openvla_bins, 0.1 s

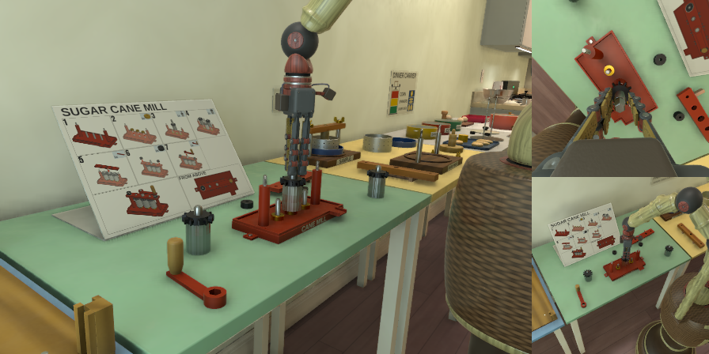R 65 -29 999, -3 97 25, -35 -24 90, 33. Base. Camera 355, 3 -97 -25

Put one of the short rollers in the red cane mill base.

127 116 123 128 128 128 64 128 128 128
